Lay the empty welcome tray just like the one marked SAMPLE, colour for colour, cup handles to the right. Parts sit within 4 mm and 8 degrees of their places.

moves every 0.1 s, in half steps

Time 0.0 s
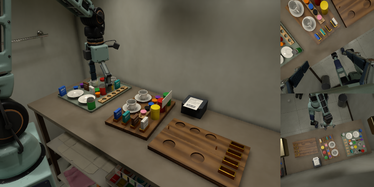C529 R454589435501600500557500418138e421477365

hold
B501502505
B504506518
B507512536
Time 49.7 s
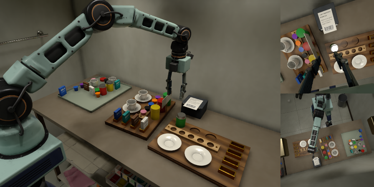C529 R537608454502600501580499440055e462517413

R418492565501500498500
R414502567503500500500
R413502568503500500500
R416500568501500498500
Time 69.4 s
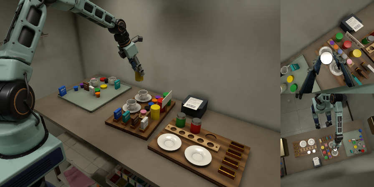C529 R497599499537590523554499416047e415499425

R577500426499514502500
R578500427500514500500
R579500426500516500500
R579500426498516499500
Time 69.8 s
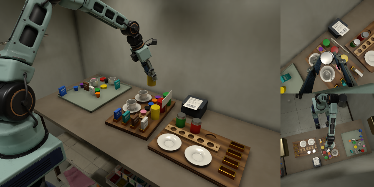C529 R514599482538590519545500411047e423498421

R577498429498514499500
R575500427500514500500
R577500426500514500500
R578500427498514499500
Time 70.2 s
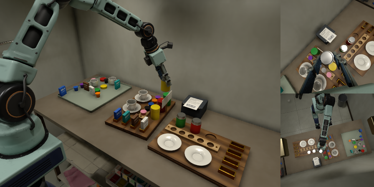C529 R531599466540591514535499406047e432498418

R577498429500514497500
R578498427501514498500
R577500426500514500500
R577502426500514500500
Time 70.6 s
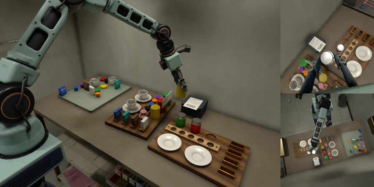C529 R548599450542590510525499403047e442501414

R578504427501514498500
R578512427498514499500e552532491
R577526429498514499500e555540493
R571540436501514498500e554542490
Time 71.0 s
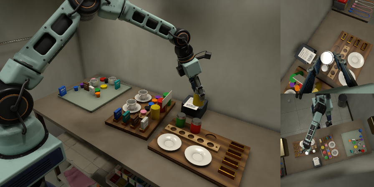C529 R564603434542590505514499401047e454508411

R561558442501512498500
R552576450498510499500
R539588465498506499500
R529594474501506498500
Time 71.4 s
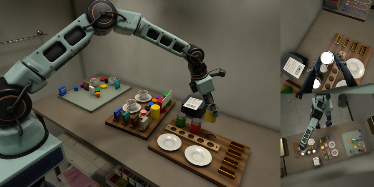C529 R576618423542591502507498400047e466519410

R518588484
R509578492
R504556498
R500534500
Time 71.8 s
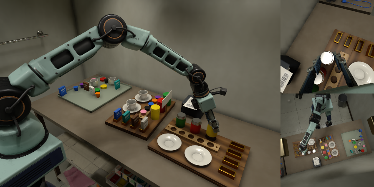C529 R579635421543590502505499400047e472529409

R500514500
hold
hold
hold
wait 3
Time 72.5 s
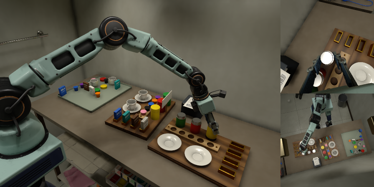C529 R579637421543590502506499400047e472530409

R502506501
R503510503
R502516501
R500518500
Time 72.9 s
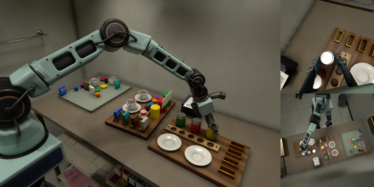C529 R579640421543590502506499400047e473531409

R500514500
R502506501
hold
R500500500
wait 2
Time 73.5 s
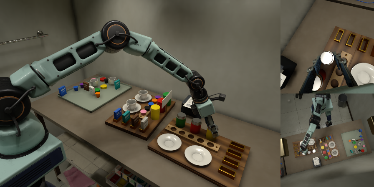C529 R579641421543590502506499400047e474533409

R500500500499500502508
hold
R500500500500500500500
hold
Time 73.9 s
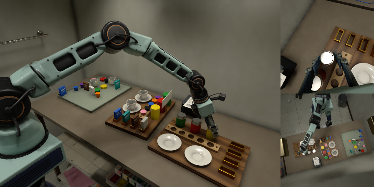C529 R579641421543590501506499400055e474533410

hold
R500496500
R500484500
R498466499
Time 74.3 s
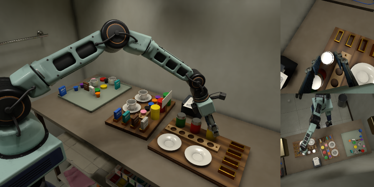C529 R579639421543590501506499400055e473532409

R497446500
R496424505
R484410513
R468410523500500503500
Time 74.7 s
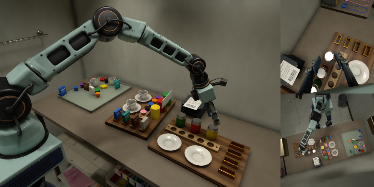C529 R576622423543590502506499400055e469523409

R450420536499500504488
R433438546499500507500
R421456554499500507500e439462530
R415472559499500507500
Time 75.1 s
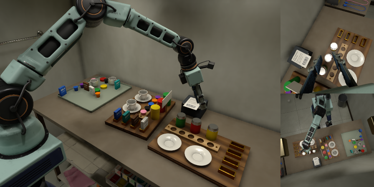C529 R562609433539592502506500400043e457512413

R411484564498500509500
R412494562498500509500
R411498561498500509500
R411500561499500507500
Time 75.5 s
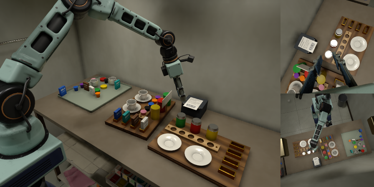C529 R543608447534594501506499400043e444507419

R411500564501500508500
R412502560500500510500
R415502559498500509500
R414502561499500507500
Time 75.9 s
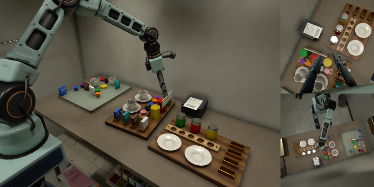C529 R523608460529596501506499400043e433504423

R411500561501500508500e452498520
R411500561501500508500e454500519
R411502561498500509500
R414502561498500509500
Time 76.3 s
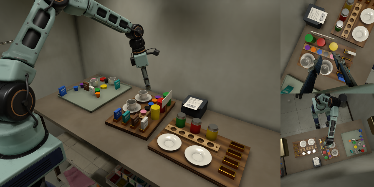C529 R504608474523597500506499400043e423504427

R414500561499500507500
R412500562501500508500
R412500560501500508500
R412500562501500508500
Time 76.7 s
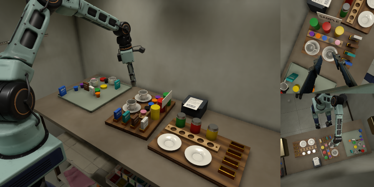C529 R485608487518598501505500400043e415505430

R414500561499500507500
R414500561499500507500
R411500561499500507500
R409500563501500508500e469522521
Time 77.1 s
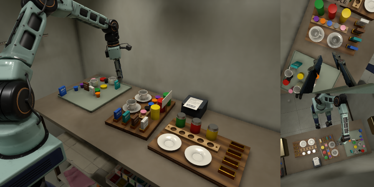C529 R465608501513599500505499400043e408508433

R414500561501500508500
R414502561501500508500
R412506562499498507500
R414510561499500507500
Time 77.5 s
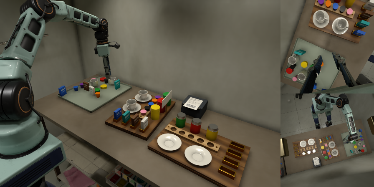C529 R446609515508600500506499400043e403514438

R415520559501500508500
R419534558502500507500
R428552552501500506500
R440570544501500506500
